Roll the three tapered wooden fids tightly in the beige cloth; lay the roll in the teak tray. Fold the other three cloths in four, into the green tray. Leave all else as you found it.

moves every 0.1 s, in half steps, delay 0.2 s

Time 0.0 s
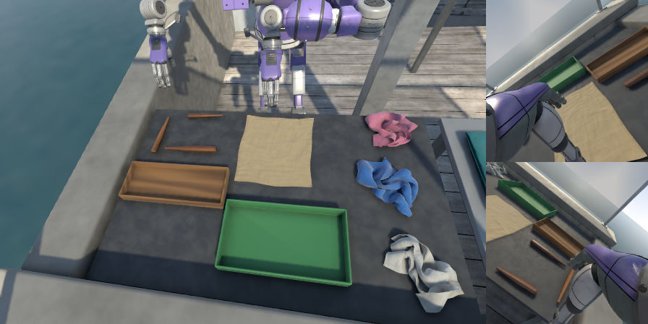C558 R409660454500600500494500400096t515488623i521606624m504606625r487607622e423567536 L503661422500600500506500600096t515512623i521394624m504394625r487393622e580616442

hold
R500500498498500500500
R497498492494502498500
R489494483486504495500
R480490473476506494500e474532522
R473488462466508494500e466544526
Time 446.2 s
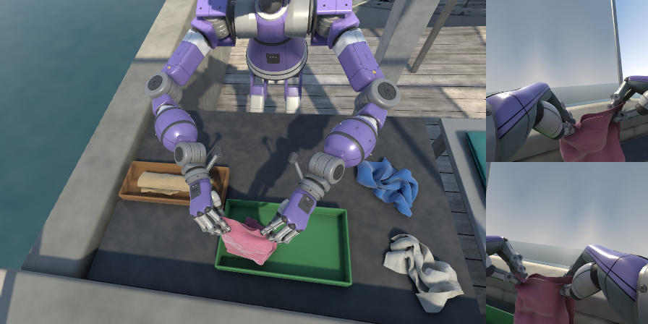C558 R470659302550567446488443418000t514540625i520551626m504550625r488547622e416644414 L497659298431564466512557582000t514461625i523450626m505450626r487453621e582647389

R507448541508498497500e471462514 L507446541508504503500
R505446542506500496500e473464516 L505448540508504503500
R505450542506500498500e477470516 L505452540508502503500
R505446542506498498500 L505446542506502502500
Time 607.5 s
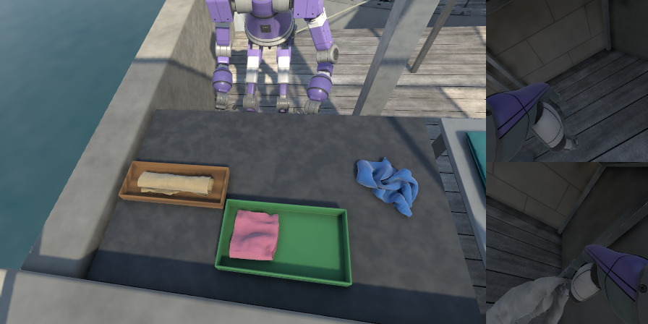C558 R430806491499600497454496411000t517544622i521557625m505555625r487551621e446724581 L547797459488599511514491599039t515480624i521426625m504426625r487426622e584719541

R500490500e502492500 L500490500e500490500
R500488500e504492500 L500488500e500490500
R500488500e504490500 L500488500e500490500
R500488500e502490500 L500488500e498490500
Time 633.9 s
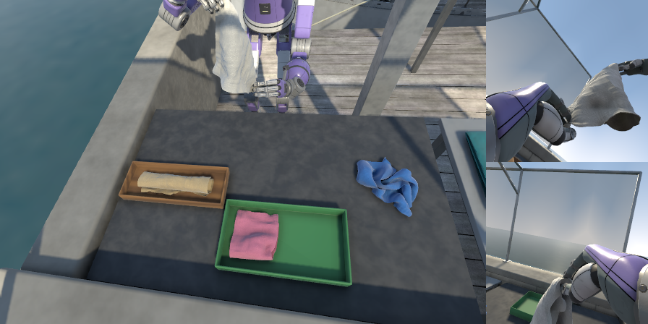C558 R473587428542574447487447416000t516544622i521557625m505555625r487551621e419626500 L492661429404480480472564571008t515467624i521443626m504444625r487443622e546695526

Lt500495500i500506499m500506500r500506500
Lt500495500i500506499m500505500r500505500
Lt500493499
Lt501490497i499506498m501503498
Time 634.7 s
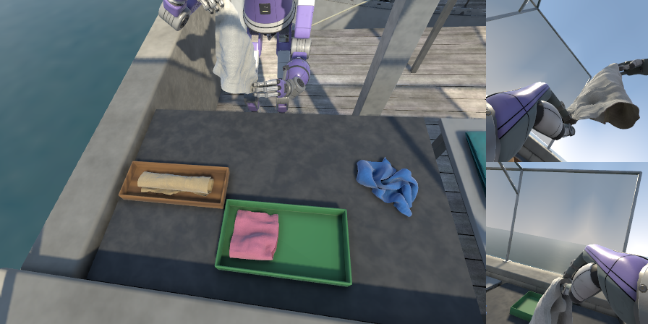C558 R473587428542574447487447416000t516544622i521557625m505555625r487551621e419626500 L492661429404480480472564571000t514463625i521449626m504451626r487453622e546695526

Lt504471487i499518492
hold
Lm499509495
hold
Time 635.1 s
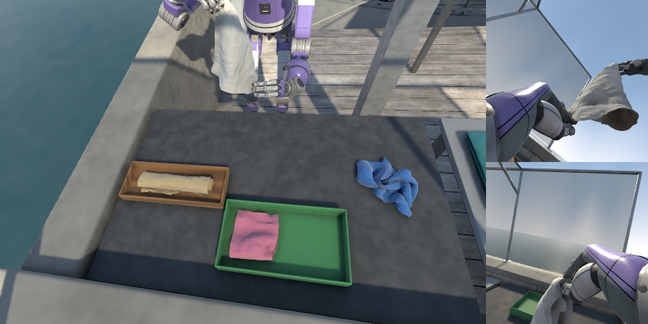C558 R473587428542574447487447416000t516544622i521557625m505555625r487551621e419626500 L492661429404480480472564571000t515462625i522450626m506452626r487453622e546695526

hold
Lt504471487
hold
hold
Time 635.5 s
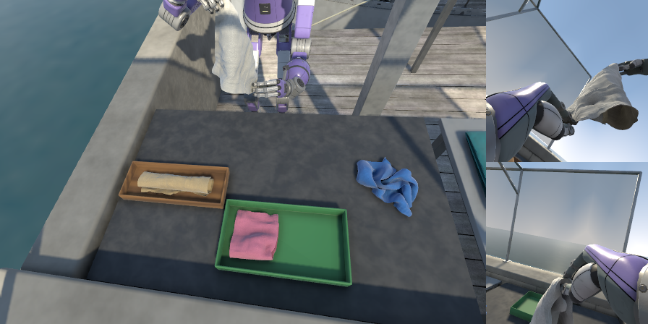C558 R473587428542574447487447416000t516544622i521557625m505555625r487551621e419626500 L492661429404480480472564571000t514462625i522450626m503453626r487453622e546695526

hold
hold
hold
hold
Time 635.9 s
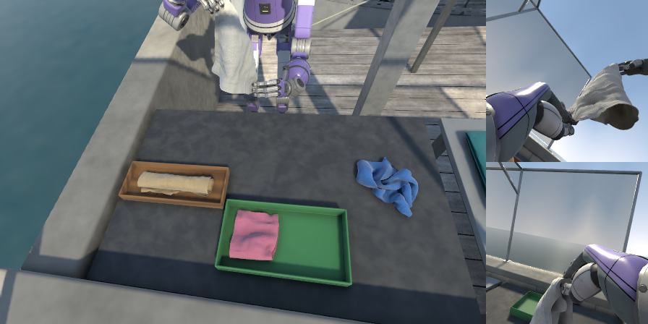C558 R473587428542574447487447416000t516544622i521557625m505555625r487551621e419626500 L492661429404480480472564571000t514462625i522450626m503453626r487453622e546695526

hold
hold
hold
hold
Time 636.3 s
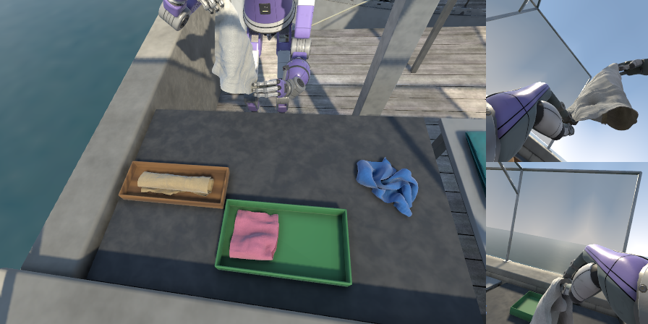C558 R473587428542574447487447416000t516544622i521557625m505555625r487551621e419626500 L492661429404480480472564571000t514462625i522450626m503453626r487453622e546695526

hold
hold
hold
hold
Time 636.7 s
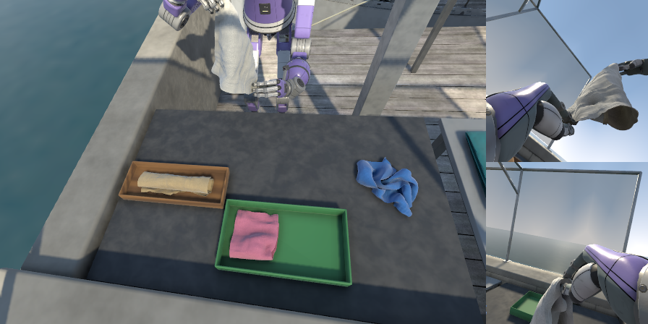C558 R473587428542574447487447416000t516544622i521557625m505555625r487551621e419626500 L492661429404480480472564571000t514462625i522450626m503453626r487453622e546695526

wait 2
Le492498501
Le476498502
Le462498505
Le458496505
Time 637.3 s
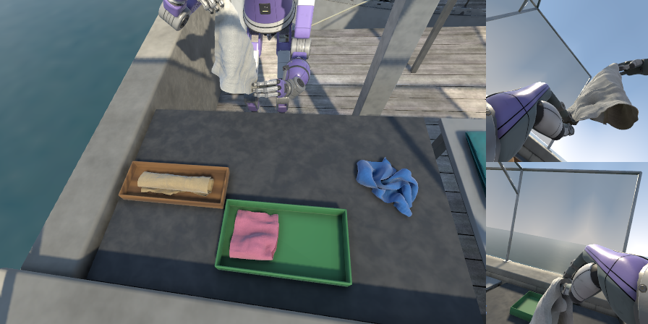C558 R473587428542574447487447416000t516544622i521557625m505555625r487551621e419626500 L492661429404480480472564571000t514462625i522450626m503453626r487453622e545695526

R490502499 L504498496502500498500
R474508496 L511494493504498494500
R458516493500498498500 L519488487507496488500
R446522492 L523482484509496485500
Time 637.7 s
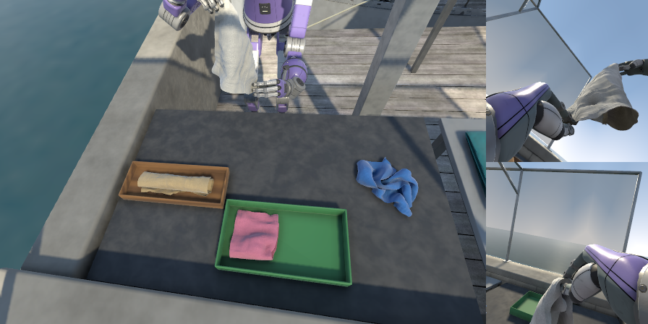C558 R472588428542574447487447416000t516544622i521557625m505555625r487551621e418627500 L492661429404480480472564571000t514462625i522450626m503453626r487453622e539695527

R440528492498498496500 L527474482509494481500
R443534490 L527470482510494479500
R447540490500498496500 L531466482510494479500
R450544492 L531462482510494479500
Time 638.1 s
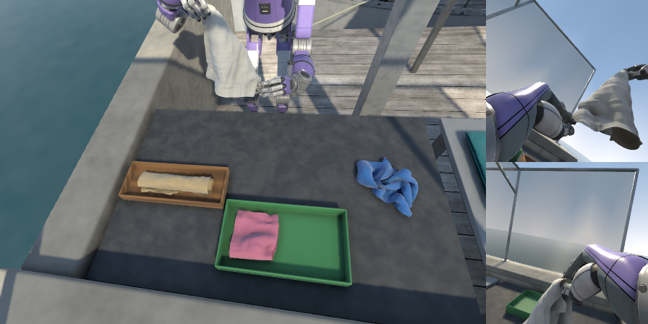C558 R462592427544573447487447416000t516544622i521557625m505555625r487551621e412632504 L497658425403492476477563574000t514462625i522450626m503453625r487453622e549695524

R452552493502498496500 L533458480508494476500
R458552493502498496500e474530532 L531456484508496478500e605446455
R462556493504498496500 L531450484508496478500e581446460
R464558493504498496500 L531446484508496476500
